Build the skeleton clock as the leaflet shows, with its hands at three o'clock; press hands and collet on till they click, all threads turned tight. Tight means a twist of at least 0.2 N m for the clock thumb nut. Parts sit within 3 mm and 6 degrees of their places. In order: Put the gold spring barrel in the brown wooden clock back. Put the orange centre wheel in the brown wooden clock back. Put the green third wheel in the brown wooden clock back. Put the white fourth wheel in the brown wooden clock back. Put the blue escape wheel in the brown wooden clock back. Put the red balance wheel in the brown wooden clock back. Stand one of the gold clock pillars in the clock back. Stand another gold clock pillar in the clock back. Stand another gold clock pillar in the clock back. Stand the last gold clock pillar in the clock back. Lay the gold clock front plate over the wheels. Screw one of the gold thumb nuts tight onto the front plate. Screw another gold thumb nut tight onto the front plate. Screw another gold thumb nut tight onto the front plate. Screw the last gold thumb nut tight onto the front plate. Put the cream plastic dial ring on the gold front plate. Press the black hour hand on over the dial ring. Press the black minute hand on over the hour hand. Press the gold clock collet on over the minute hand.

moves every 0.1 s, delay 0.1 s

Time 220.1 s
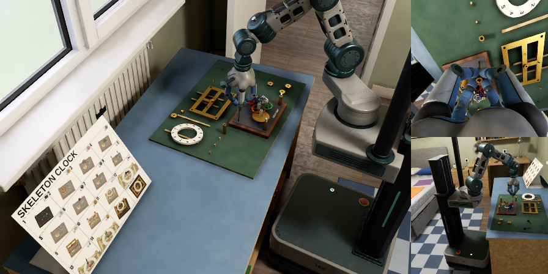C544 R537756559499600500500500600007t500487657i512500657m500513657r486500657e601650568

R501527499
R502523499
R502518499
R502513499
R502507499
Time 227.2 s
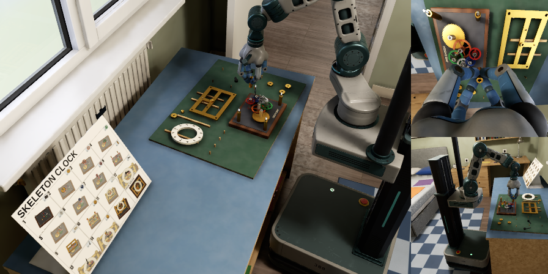C544 R551748590499600500465500594007t500487656i513500657m500514657r487500657e617646579

R511500514500499500500
R506500506
hold
hold
hold
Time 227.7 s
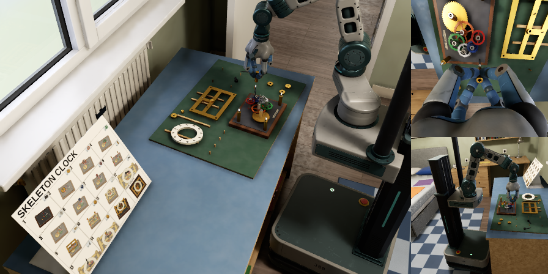C544 R556748597500600500463500593007t500487657i513500657m500514657r487500657e621646581

R501503499
R501506499501500500500
R501508498501500499500
R501508498
R501509498
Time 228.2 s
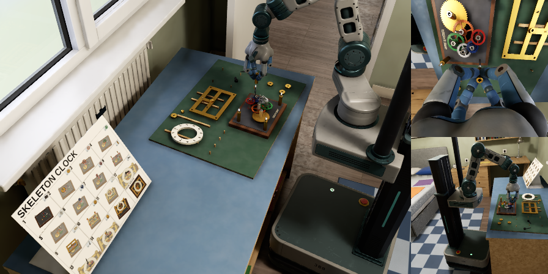C544 R556751597501600500463500593007t500487657i513500657m500514657r487500657e619646581

R501510499
R501513499e482512507
R501518499e480512507
R502522499
R501524499
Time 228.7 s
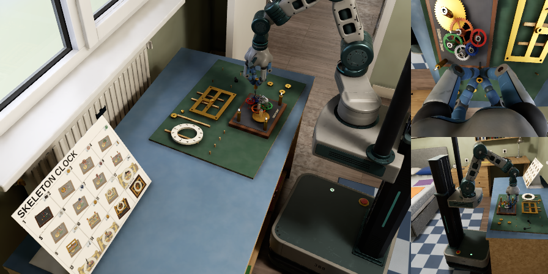C544 R556758597501600500463500593007t500487657i513500657m500514657r487500657e616649582

R502523499
R502521499
R501516499
R501510499
hold
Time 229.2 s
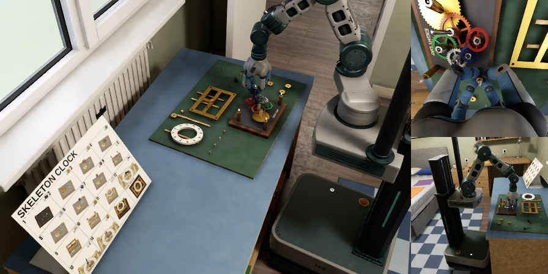C544 R556769597501600500463500593007t500487657i513500657m500514657r487500657e610652583

hold
R501502499t500507496i488500493m500487493r514500492
Rt500502499i496500498m500496498r505500498
Rt500499500i501500500m500501500r499500500
Rt500497500i503500500m500503500r497500500
Rt500495500i505500500m500505500r495500500
Rt500489500i510500500m500510500r489500499
Rt500491501r491500500
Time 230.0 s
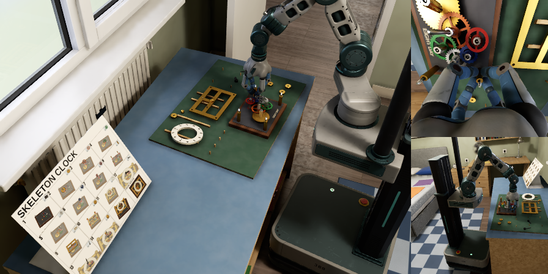C544 R556769597501600500463500593016t500483657i517500657m500518657r483500657e609652583

Rm500505500r494500500
R501499499
R501496499
R502492499
R502485499
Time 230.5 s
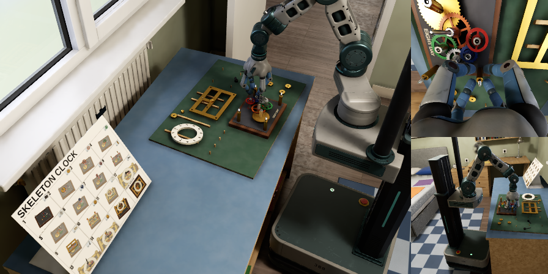C544 R556768597501600500463500593030t500475658i525500657m500524657r476500657e609652583

R500478499
R492472498
R482472497500501500500
R468485496500502500500
R458501495500502500500
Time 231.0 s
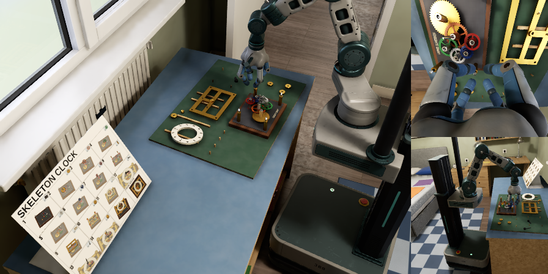C544 R551755596500600500464500593030t500475658i525500657m500524657r476500657e613649581

R453511494500502500500
R453512494501502500500
R454512494501502501500e448529502
R454513493
R459512494500501501500
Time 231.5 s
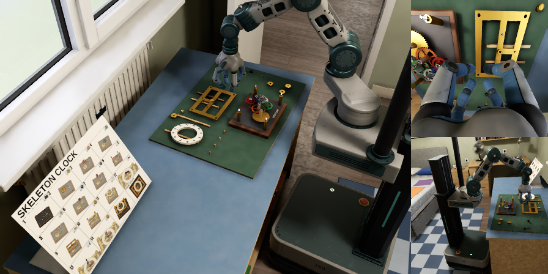C544 R526760593501600500468500595030t500475658i525500657m500524657r476500657e593657581

R464510495500502501500
R475507496
R486504498
R494502498
hold
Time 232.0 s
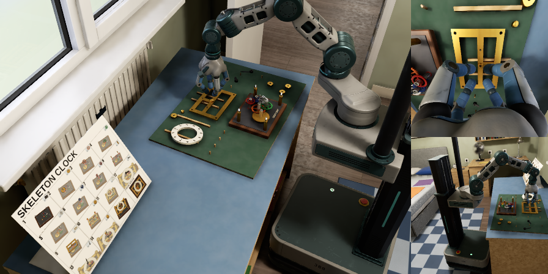C544 R511764592501600500470500595030t500475658i525500657m500524657r476500657e578665580

hold
hold
R502506500
R501514499
R501522499
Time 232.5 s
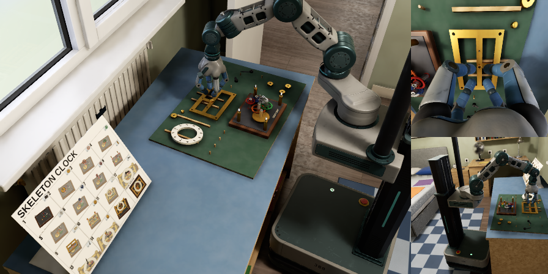C544 R511766592500600500469500595030t500475658i525500657m500524657r476500657e578665580

R501526499
R502524499
R502517499
R501509499
hold
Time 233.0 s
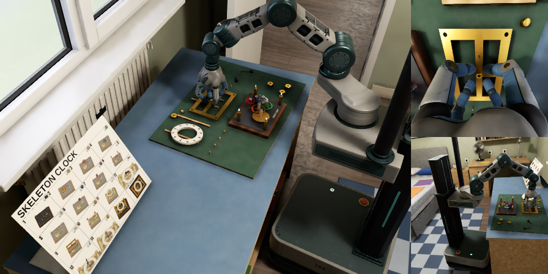C544 R510777591500600500469500595030t500475658i525500657m500524657r476500657e573670580

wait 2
Rt500505500i496500500m500496500r505500500
hold
Rt500506499
Rt500506499i496500500m500496500r505500500
Rt500505500i496500500m500496500r505500500
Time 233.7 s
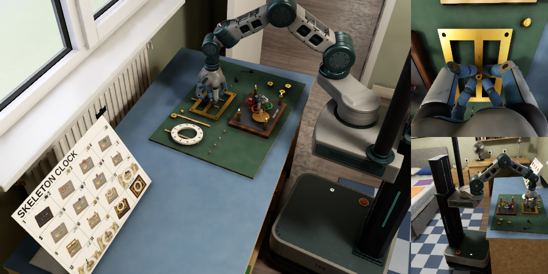C544 R510777591500600500469500595022t500480658i522500657m500521657r480500657e573671580

Rt500499500i496500500m500496500r505500500
Ri496500500m500501500r505500500
Ri496500501m500501500r500500499
Ri496500500r499500499
Ri495500500r499500499
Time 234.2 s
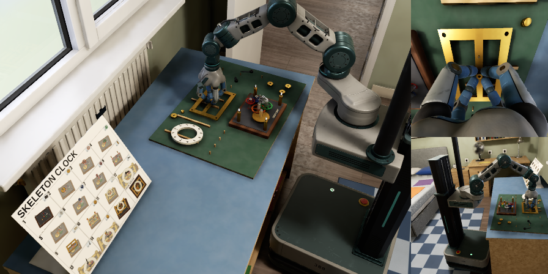C544 R510777591500600500470500595020t500481657i516500658m500519657r483500658e573671580

Ri497500500
Rt500505498i492500496m500492497r509500496
Rt500510495i484500490m500484492r518500491
Rt500514493i478500486m500478488r524500487
R502500499
R502497499
R502493499
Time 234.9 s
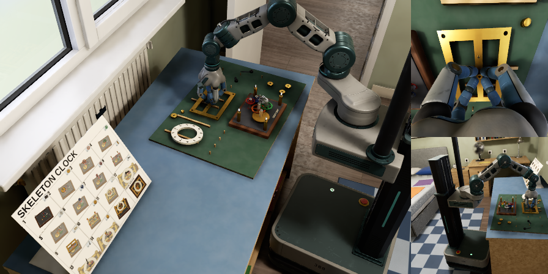C544 R510777591500600500469500595016t500482656i515500658m500518657r484500657e573670580

R501485499
R502477499
R505465498
R511457496
R521457491e517488500
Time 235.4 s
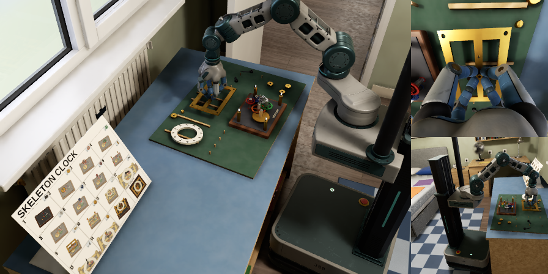C544 R511768591500600500469500595016t500482656i515500658m500518657r484500657e577666579

R531464487500499500500e524486499
R541472483
R546479480
R549482479
R550482480
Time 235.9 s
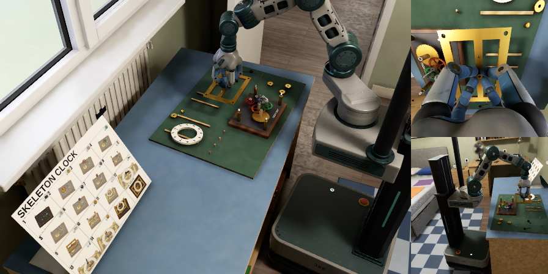C544 R527751584499600501468499595016t500482656i515500658m500518657r484500657e597653577

R550483479
R548485479
R543493481
R536501485
R523509491
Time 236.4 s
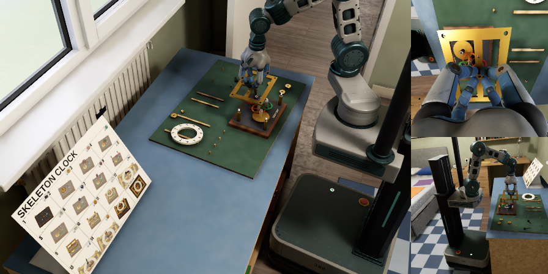C544 R552744575499600501469499595016t500482656i515500658m500518657r484500657e620644574

R510511495
R502508498
hold
hold
R502499499
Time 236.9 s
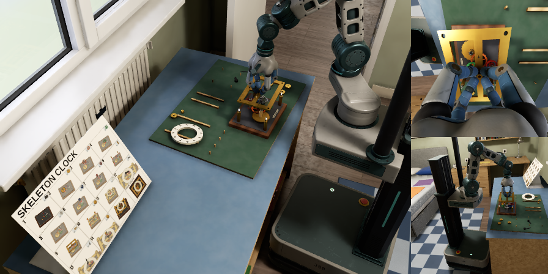C544 R557748573500600500469500595016t500482656i515500658m500518657r484500657e623644574

hold
R502502499500502500500
R502506498500503500500
R502508498500503500500
R502509499
R502511499
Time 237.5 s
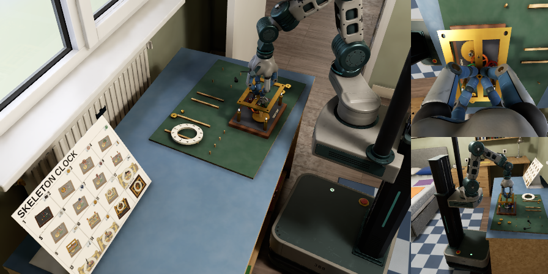C544 R557751572500600500472500596016t500482656i515500658m500518657r484500657e621644574

R502514499
R502513499
R502511499
R501509499
R501508499
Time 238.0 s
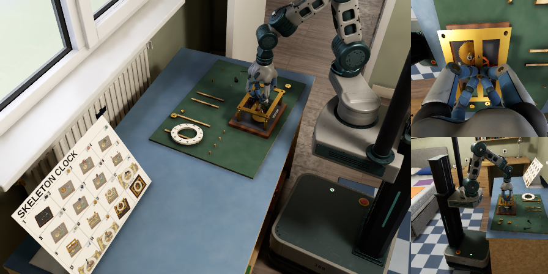C544 R558758572500600500472500596016t500482656i515500658m500518657r484500657e617646574

R501508499
R502508499
R502506499
hold
hold
R502502499
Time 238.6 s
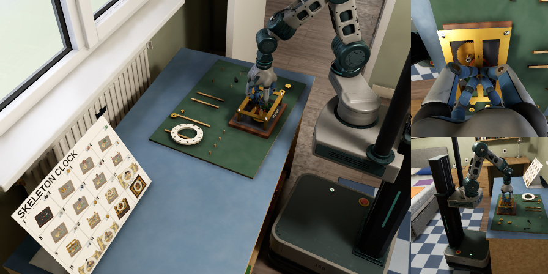C544 R558761572500600500472500596016t500482656i516500658m500518657r484500657e614647573

Rt500507496i484500490m500486492r514500492
Rt500498499i499500496m500499497r500500497
Rt500491501i510500499m500508500r490500500
Rt500490502i512500500m500510501r488500501
Ri512500501m500511502r488500502
Ri506500501m500505501r495500501
hold
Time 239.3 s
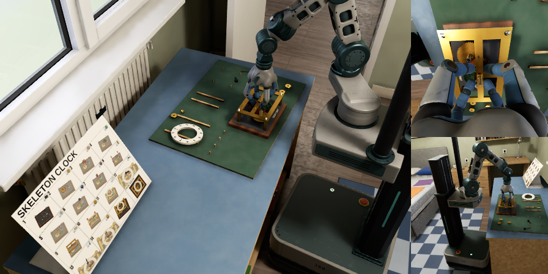C544 R558762572500600500472500596035t500473658i527500657m500527657r473500657e614647573

R501500499
R501495499i499500500m500499500
R501488499500499500500i499500500
R501482500500493500500
R502480502500487500500t500501500
R503479506500483500500
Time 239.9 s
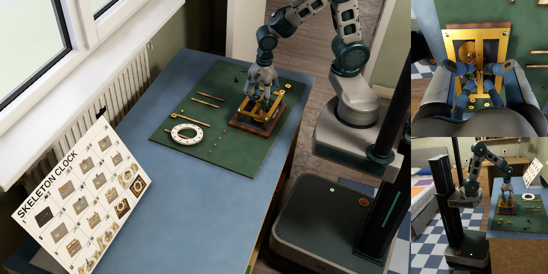C544 R558757572500600500468500595035t500473658i527500657m500527657r473500657e617645574

R504480511500481500500
R506487517500480500500
R508495522500480500500
R508502524500480500500
R508507524501481500500
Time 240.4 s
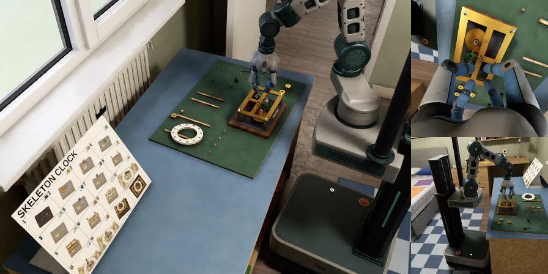C544 R560749580500600500438500578034t500473658i527500657m500527657r473500657e624644576

R508510523501481500500
R508510523500480500500
R508510523500480500500
R508510523501480500500
R508511523501480500500e486511513
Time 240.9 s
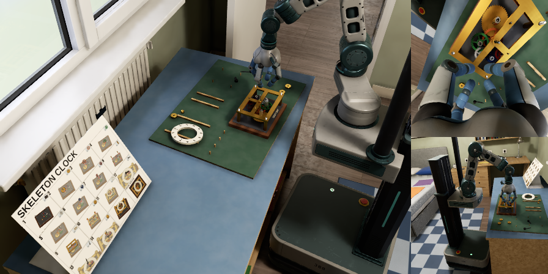C544 R563754593500600499414500551034t500473658i527500657m500527657r473500657e624645579

R508510524500480500500
R509510523500480500500
R507510523500481501500
R508511523501481501500
R508510523501480500500
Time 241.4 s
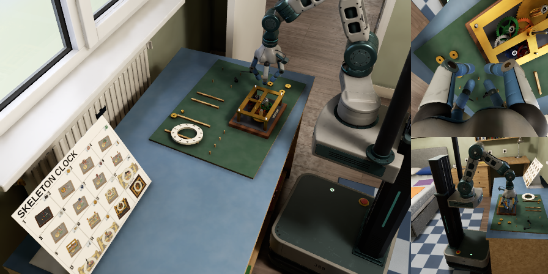C544 R567759606500600499401500517034t500473658i527500657m500527657r473500657e623648584

R508510523500480500500
R508510523500480500500
R508510523501480500500
R507510523501481500500
R507512520500482500500
